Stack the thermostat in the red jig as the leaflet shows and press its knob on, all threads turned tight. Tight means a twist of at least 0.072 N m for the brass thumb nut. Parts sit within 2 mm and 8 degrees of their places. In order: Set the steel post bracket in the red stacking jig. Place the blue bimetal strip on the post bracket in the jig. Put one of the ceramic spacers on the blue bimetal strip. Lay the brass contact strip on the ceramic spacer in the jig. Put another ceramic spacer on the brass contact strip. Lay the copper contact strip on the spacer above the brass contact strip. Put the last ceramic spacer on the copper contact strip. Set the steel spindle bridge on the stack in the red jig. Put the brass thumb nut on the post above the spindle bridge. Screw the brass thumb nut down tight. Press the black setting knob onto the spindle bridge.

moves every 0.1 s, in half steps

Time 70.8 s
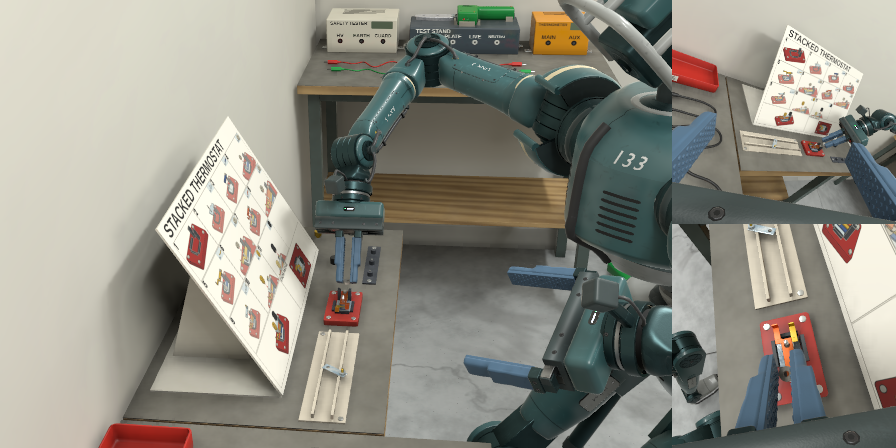C526 R501668542494577437401500510012e541604639 L537613434422522558548461579110e611668418

R490494471
R497498488
R498500497
hold
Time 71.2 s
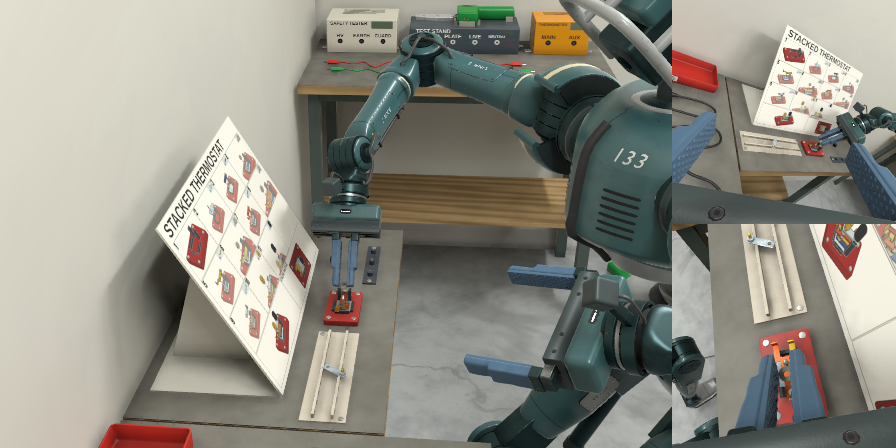C526 R500667538493577436401500510012e538603636 L537613434422522558548462579110e611668419

R500500500
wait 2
R500500493
R499502484
R499504484
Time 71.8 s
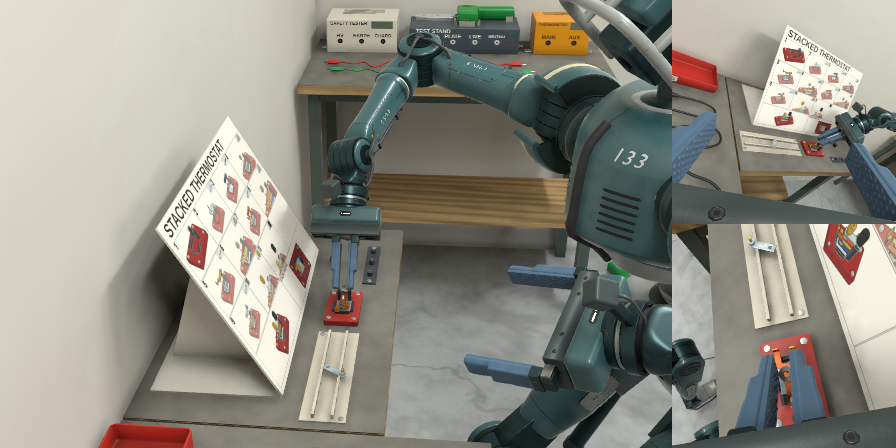C526 R500667536493577436401500510012e537603635 L537613434422522558548462579110e611668419

R499506488
R498508494
R499510498
R500508500
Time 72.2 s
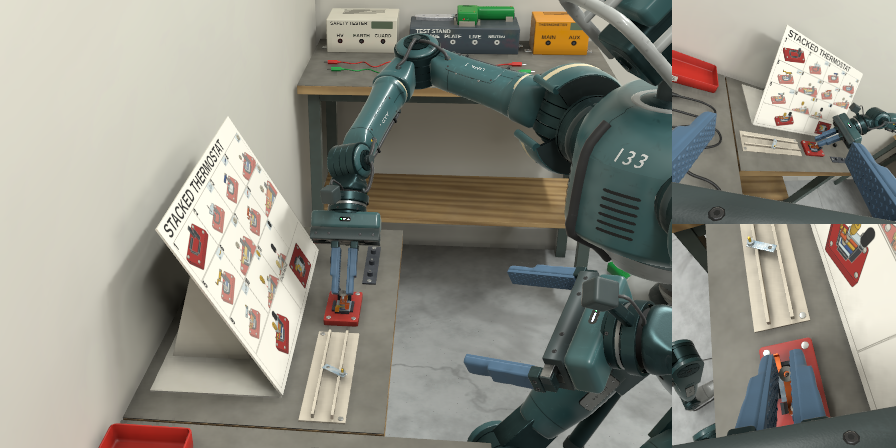C526 R499669535493577436401500510012e536603633 L537613434422522558548462579110e611668419

R500508500
R500512500
R500516500
R500512500
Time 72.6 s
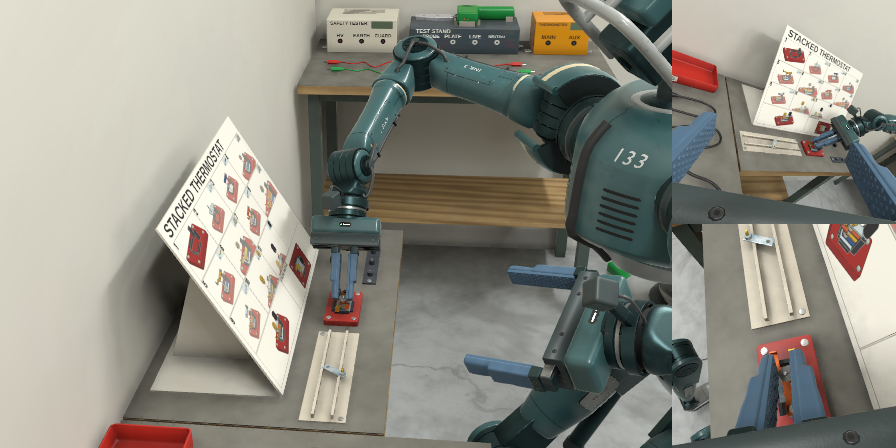C526 R499671535493577436401500510012e535604633 L537613434422522558548462579110e611668419

hold
hold
hold
R500500500500500500505
hold
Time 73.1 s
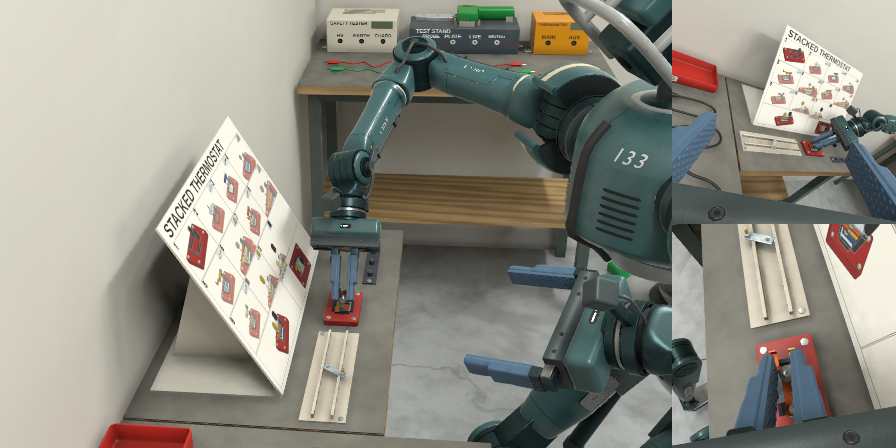C526 R499672535493577436401500510017e535604633 L537613434422522558548462579110e611668419

hold
hold
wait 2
R500484500
R499468496499504498500
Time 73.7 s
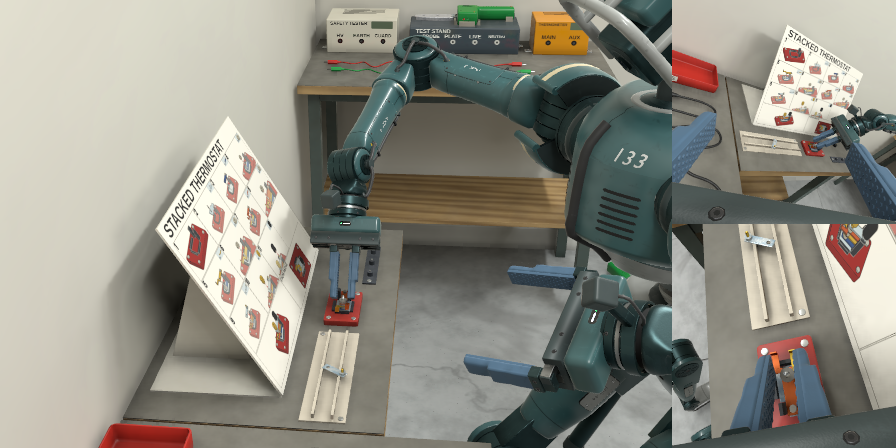C526 R499670535493577436401500511017e535604633 L537613434422522558548462579110e611668419

R497474488499516498500
R494492480501528497500
R494502477502534496500e484484477
R493504476502536496500e483496478
